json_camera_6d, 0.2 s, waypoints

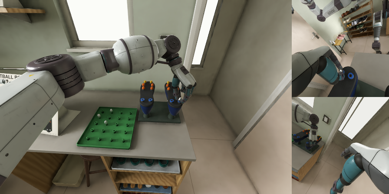R 449 -82 191, 0 81 59, 5 -59 81, 119, tips 21 -14 152, 30 130 154, 6 130 155. L 176 8 572, 2 81 59, -69 -41 59, 3, tips 22 -41 152, 24 -73 155, 9 -56 79. Base. Head 3 36. Camera 516, 0 -81 -59
{"right": {"position": [0.449, -0.082, 0.191], "rotation": [-0.999, -0.028, 0.045, 0.053, -0.588, 0.807], "gripper": 0.119, "thumb": [0.021, -0.014, 0.152], "index": [0.030, 0.130, 0.154], "middle": [0.006, 0.130, 0.155]}, "left": {"position": [0.176, 0.008, 0.572], "rotation": [-0.721, 0.419, -0.552, -0.693, -0.410, 0.593], "gripper": 0.003, "thumb": [0.022, -0.041, 0.152], "index": [0.024, -0.073, 0.155], "middle": [0.009, -0.056, 0.079]}, "base": [0.000, 0.000, 0.000], "head": [0.053, 0.628]}

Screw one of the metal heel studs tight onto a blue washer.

{"right": {"position": [0.449, -0.081, 0.191], "rotation": [-0.999, -0.029, 0.044, 0.052, -0.588, 0.807], "gripper": 0.119, "thumb": [0.021, -0.014, 0.152], "index": [0.030, 0.130, 0.154], "middle": [0.006, 0.130, 0.155]}, "left": {"position": [0.176, 0.009, 0.571], "rotation": [-0.943, 0.191, -0.271, -0.332, -0.542, 0.772], "gripper": 0.000, "thumb": [0.024, -0.061, 0.146], "index": [0.027, -0.055, 0.148], "middle": [0.009, -0.055, 0.080]}, "base": [0.000, 0.000, 0.000], "head": [0.053, 0.628]}
